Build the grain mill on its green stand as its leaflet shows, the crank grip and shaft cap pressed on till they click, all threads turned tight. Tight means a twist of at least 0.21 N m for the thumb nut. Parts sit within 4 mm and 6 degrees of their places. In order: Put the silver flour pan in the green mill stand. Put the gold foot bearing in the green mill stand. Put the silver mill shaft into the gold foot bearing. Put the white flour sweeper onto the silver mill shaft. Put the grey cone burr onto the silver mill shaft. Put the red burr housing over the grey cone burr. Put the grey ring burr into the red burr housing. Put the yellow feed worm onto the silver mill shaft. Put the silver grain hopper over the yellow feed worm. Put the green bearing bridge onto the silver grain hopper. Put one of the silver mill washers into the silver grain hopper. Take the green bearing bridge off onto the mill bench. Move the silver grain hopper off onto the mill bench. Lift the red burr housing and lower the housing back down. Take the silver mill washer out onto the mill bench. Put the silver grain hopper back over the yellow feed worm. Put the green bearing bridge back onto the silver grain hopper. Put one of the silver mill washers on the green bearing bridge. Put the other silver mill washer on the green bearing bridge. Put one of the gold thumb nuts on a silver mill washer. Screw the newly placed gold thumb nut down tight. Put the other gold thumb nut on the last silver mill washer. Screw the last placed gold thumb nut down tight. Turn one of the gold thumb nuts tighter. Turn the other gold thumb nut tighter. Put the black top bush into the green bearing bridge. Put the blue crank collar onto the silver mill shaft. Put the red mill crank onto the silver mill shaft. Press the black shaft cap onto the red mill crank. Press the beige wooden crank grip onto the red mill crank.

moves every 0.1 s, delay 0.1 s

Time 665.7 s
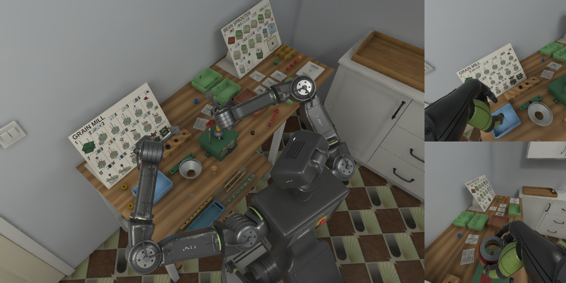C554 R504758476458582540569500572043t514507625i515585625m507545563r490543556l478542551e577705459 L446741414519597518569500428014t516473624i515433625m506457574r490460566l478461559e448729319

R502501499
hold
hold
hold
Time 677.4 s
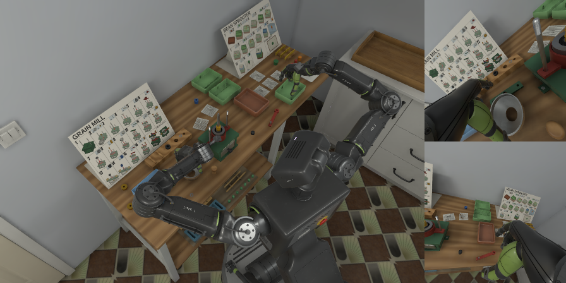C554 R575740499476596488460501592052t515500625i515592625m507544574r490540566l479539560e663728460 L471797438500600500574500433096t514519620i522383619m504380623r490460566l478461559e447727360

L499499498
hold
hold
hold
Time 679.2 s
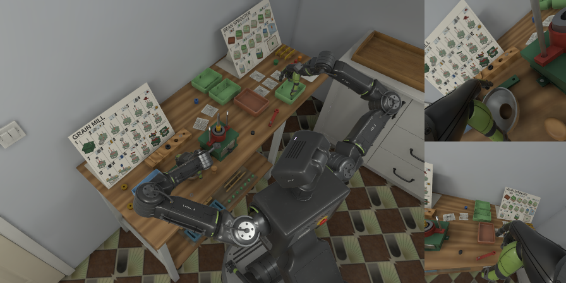C554 R575740499476596489460501592052t515500625i515592625m507544574r490540566l479539560e663728460 L471808437500600500574500433096t514519620i522383619m504380623r490460566l478461559e446732362

Li501516504
Lt500499500i501503501m501504500
Lm500499499
Lt500489503i499507502m500503500r500500499
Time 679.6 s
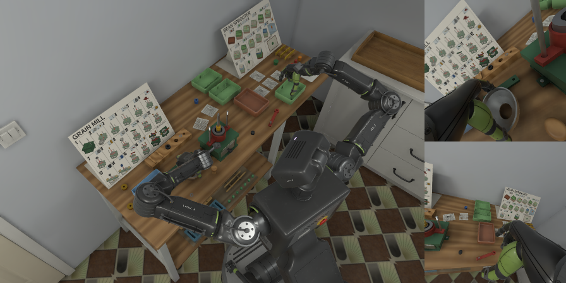C554 R575740499476596489460501592052t515500625i515592625m507544574r490540566l479539560e663728460 L471808437501600500574499433096t515513623i524398625m506398626r490460566l478461559e446732362

Lt500479505i499512502m500508501r500500497l501500497
Lt501472505i499516503m500513501
Li499515502r500500497
Lt502472504i499516502r500500497l500500498
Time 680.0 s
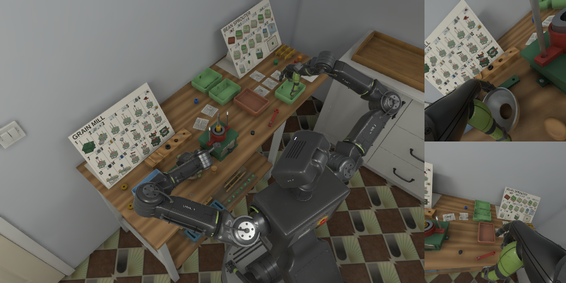C554 R575740499476596489460501592052t515500625i515592625m507544574r490540566l479539560e663728460 L471808437501600500574499433096t514511623i524399625m506399626r490460563l479461557e446732362

R499499499 Ll500500498
Lr500500497l500499498
hold
Li498516502r499499497l500499498
L500499499
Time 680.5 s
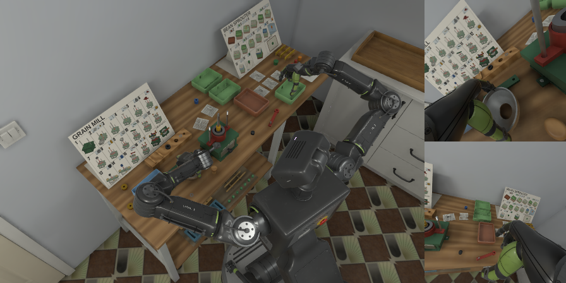C554 R575740499476596489460501592052t515500625i515592625m507544574r490540566l479539560e663727460 L471808437501600499574499433096t515510623i524399625m506399626r491460559l479460554e446732362

L500494499
L501487500r500499498l500499498
L503478503
L505471505
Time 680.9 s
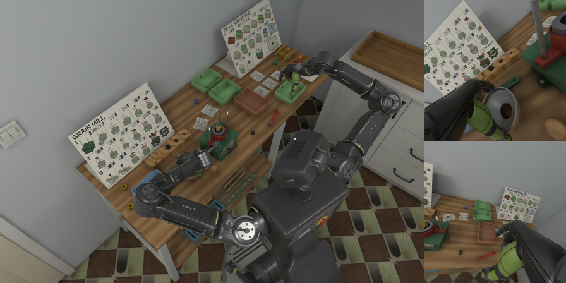C554 R575740499476596488460501592052t515500625i515592625m507544574r490540566l479539560e663727460 L471806437501600500574499433096t515510624i524399625m506399626r490459557l478459552e446731362

L507465508t501473504r500498499e507480503
L509463509e509478505
L509461510e509480505
L509462509e509482505
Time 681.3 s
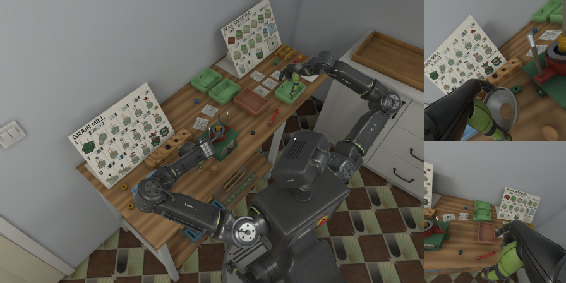C554 R575740499476596489460501592052t515500625i515592625m507544574r490540566l479539560e663727460 L474792441500600500574500433096t515510624i524399625m506399626r490457555l478458551e449723363

L508462509e510482505
L508462509e511483505
L508462509e511483505
L509462509
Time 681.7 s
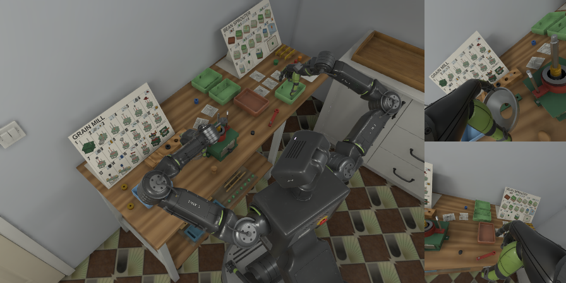C554 R575741499476596488460501592052t515500625i515592625m507544574r490540566l479539560e663728460 L478776446500600500574500433096t515510624i524399625m506400626r490457555l478458551e453715365

L509462509
L508463509
L508462510
L508462509e515484507
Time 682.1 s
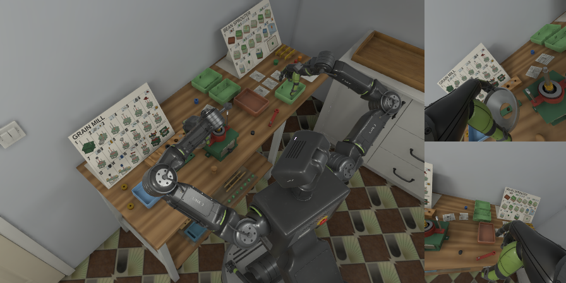C554 R575740499476596489460501592052t515500625i515592625m507544574r490540566l479539560e663727460 L481760451500600500574500433096t515510624i524399625m506400626r490457555l478458551e458709368

L508461509e516483507
R500498498 L509462509e516486509
L510469511e517488512
L512477515
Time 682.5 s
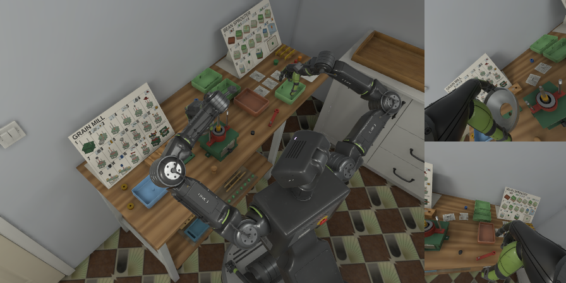C554 R575740499476596489460501592052t515500625i515592625m507544574r490540566l479539560e663727460 L485743455500600500574500433096t515510624i524399625m506400626r490457555l478458551e465702371

L516487520
L520498524
L521506526
L521509526
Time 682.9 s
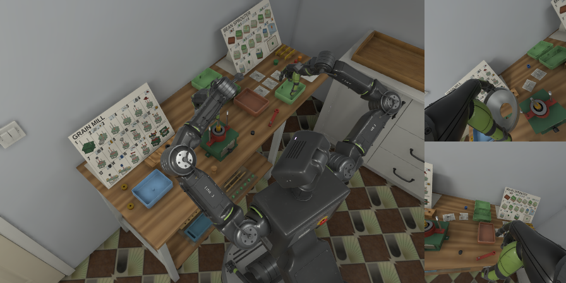C554 R575740499476596489460501592052t515500625i515592625m507544574r490540566l479539560e663727460 L492738464500600499574499433096t515510624i524399625m506400626r490457555l478458551e473700380

L520511524
L518511521e519504521
L512510514
L507507507
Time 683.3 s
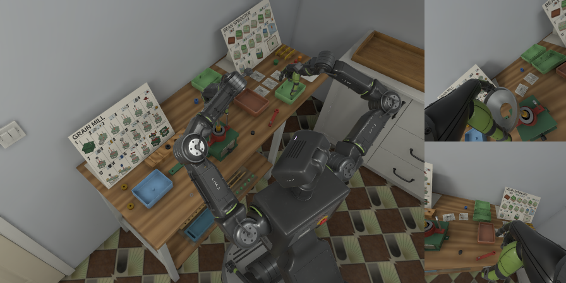C554 R575740499476596489460501592052t515500625i515592625m507544574r490540566l479539560e663727460 L501743476500600500574499433096t515510624i524399625m506400626r490457555l478458551e481702391

L502503501
L500500499
hold
hold
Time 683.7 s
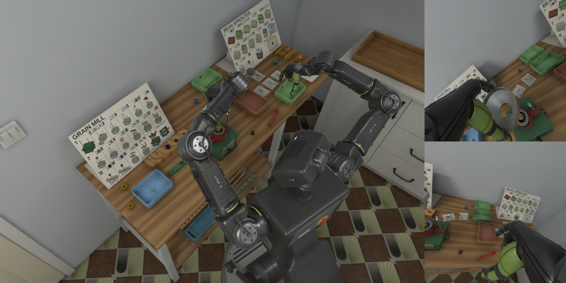C554 R575740499476596489460501592052t515500625i515592625m507544574r490540566l479539560e663727460 L503745478500600500574500433096t515510624i524399625m506400626r490457555l478458551e483703393

L500504498499500500500
L500510498497500501500
L499519498t500473504
L499525499
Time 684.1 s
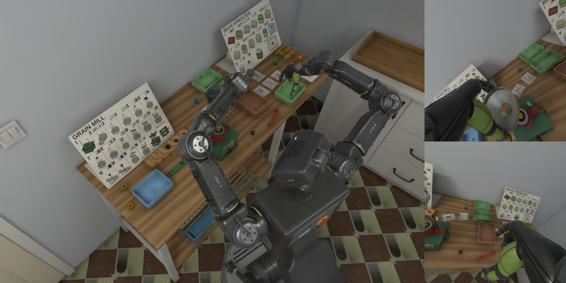C554 R575740499476596489460501592052t515500625i515592625m507544574r490540566l479539560e663727460 L503748478500600498574499433096t515510624i524399625m506400626r490457555l478458551e483704394

L499530499
L500531498e496508504
L500531498
L500530498
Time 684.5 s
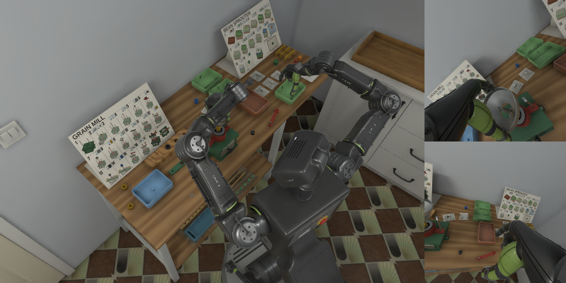C554 R575740499476596488460501592052t515500625i515592625m507544574r490540566l479539560e663727460 L503759478499600497574499433096t515510624i524399625m506400626r490457555l478458551e480708396

L499527499
L499523499
L500513498
L500503498
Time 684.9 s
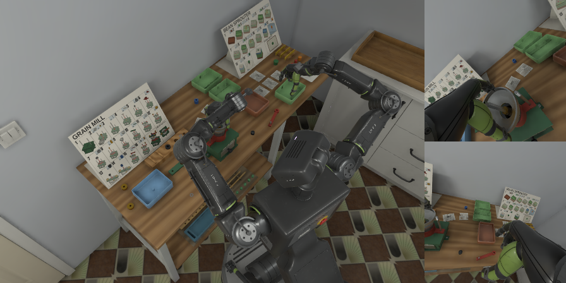C554 R575740499476596489460501592052t515500625i515592625m507544574r490540566l479539560e663727460 L503774478500600497574498433096t515510624i524399625m506400626r490457555l478458551e478713398

hold
hold
L500499498
L500501498
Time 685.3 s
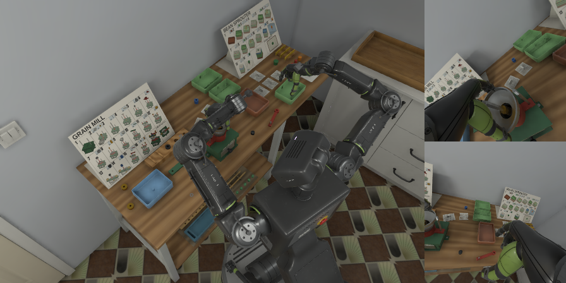C554 R575740499476596489460501592052t515500625i515592625m507544574r490540566l479539560e663727460 L503775478500600497574499433096t515510624i524399625m506400626r490457555l478458551e478713399

L500503498
L499504498
L499504499
L500503499
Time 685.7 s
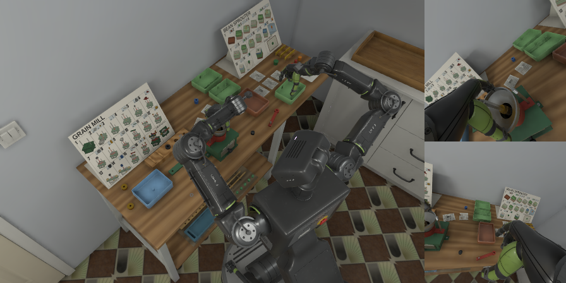C554 R575740499476596489460501592052t515500625i515592625m507544574r490540566l479539560e663727460 L503777478499600497574498433096t515510624i524399625m506400626r490457555l478458551e478714399

hold
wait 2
Lt500487503i499508502m500506500
Lt500499500i500500501m500500501
Lt500502499i500498500m500498500
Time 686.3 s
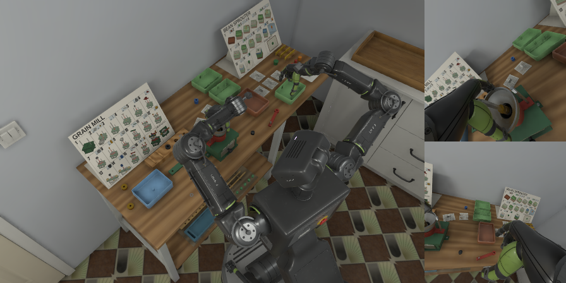C554 R575740499476596489460501592052t515500625i515592625m507544574r490540566l479539560e663727460 L503778478499600497574498433096t515511623i524399625m506399626r490457555l478458551e478714399

Lt500503499i500497500m500496500
Li500497499
hold
Li500498499m500499500r500502502l500501502
Lt501499501i500499500m500499500r500501503l500501503
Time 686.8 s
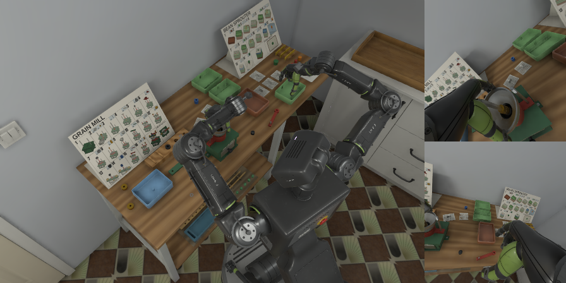C554 R575740499476596489460501592052t515500625i515592625m507544574r490540566l479539560e663727460 L503777478499600497574499433096t514514622i524395624m506395626r490457555l478458551e478714399

Lr500502507l501503504
Lt500498501r500500505l501501505
Lr500501503
Lr500500502l500500503
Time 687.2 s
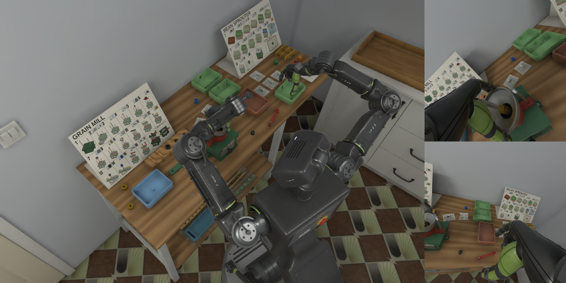C554 R575740499476596489460501592052t515500625i515592625m507544574r490540566l479539560e663727460 L503777478500600497574498433096t515513623i524393624m506394626r490459562l479461555e478714399

Lr500500502
L499497498r500500502
L499493498
L500489499r500501501
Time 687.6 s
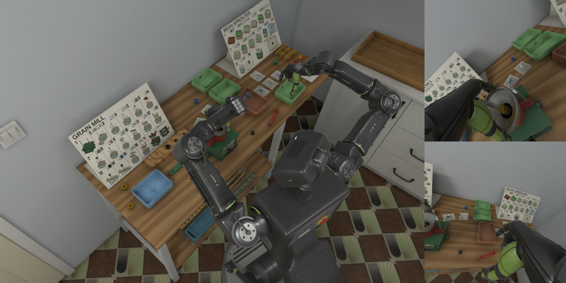C554 R575740499476596489460501592052t515500625i515592625m507544574r490540566l479539560e663727460 L503777478500600497574498433096t515513623i524393624m506394626r490459564l478461558e478714399

L500487499e504493498
L500486498r500500501l501500501
L500487498i500501500
L500491498l500500501
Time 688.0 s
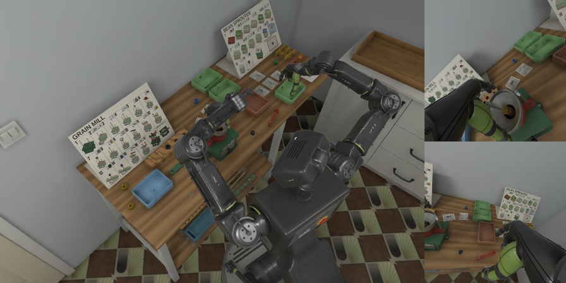C554 R575740499476596488460501592052t515500625i515592625m507544574r490540566l479539560e663727460 L503771478499600497574499433096t515512623i524394624m506394626r490460565l479461559e479712398

hold
hold
hold
L492489494t500489501i500516501m500511499
L483478488500501500500
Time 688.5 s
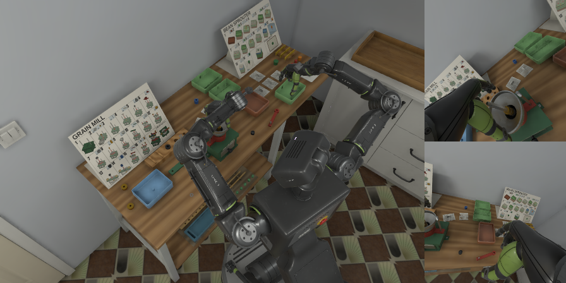C554 R575740499476596489460501592052t515500625i515592625m507544574r490540566l479539560e663727460 L503770478500600497574498433096t515512623i524395624m506394626r490459566l478461560e479711398

L474471483t500487501i500514501m500511500
L467471479501501499500t500488500i500512500m500512500e481489472
L462477475t500488500i500512500m500512500
L459487473t500489500i500504500m500512500
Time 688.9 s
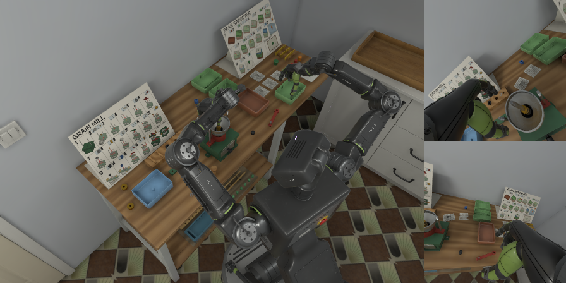C554 R575740499476596488460501592052t515500625i515592625m507544574r490540566l479539560e663727460 L494761473500600497573499432074t515499625i524412626m506407625r490459566l478461560e472707388

L457498473500501500500t500496500i500504500m500505500
L460508475501501500500t500497500i500502500m500505500
L467521479t500497500e479512474
L475533485t500501500m501500500
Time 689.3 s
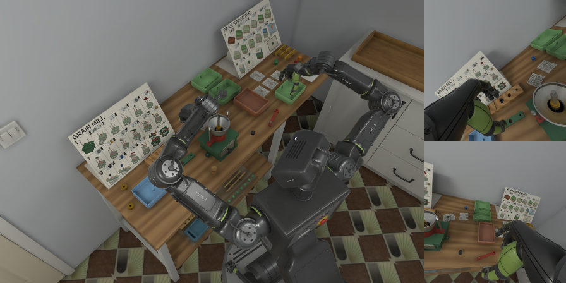C554 R575740499476596489460501592052t515500625i515592625m507544574r490540566l479539560e663727460 L475758460500600499573499431051t515487625i524422626m506420625r490459566l478461560e460710373

L483543489t501491499i500505499m500504499r500500499l501500499
L488549491t500499500i500501500m500501500r500500501l501500500
L489553492t501490498i500504499m500506499r500500499l500500499e488522497
L488554492t500502500i500498500m500499500r500500501l500500501e489523498
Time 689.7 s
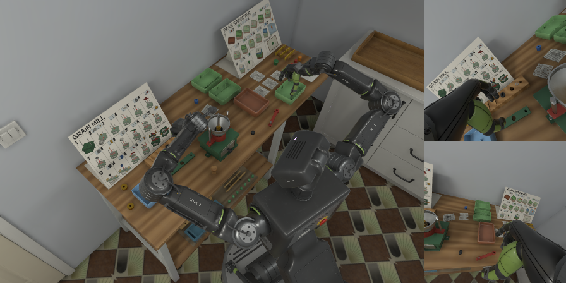C554 R575740499476596488460501592052t515500625i515592625m507544574r490540566l479539560e663728460 L466776455500600499572499431042t515482624i524425625m506424625r490459565l479461559e453718368

L489551492501501500500e490523498
L489550492m500497501e492523500
L491542494
L493532495
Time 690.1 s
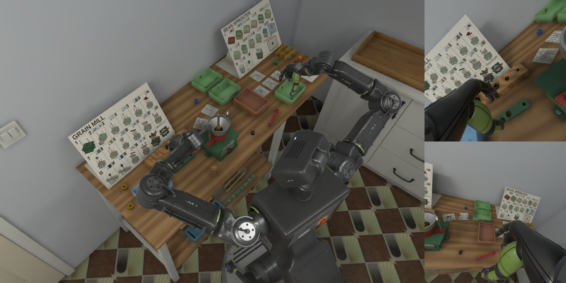C554 R575740499476596489460501592052t515500625i515592625m507544574r490540566l479539560e663727460 L462797453500600499572499430044t515483624i524424625m506423625r490459566l479461560e449728367

L496517497
hold
hold
hold
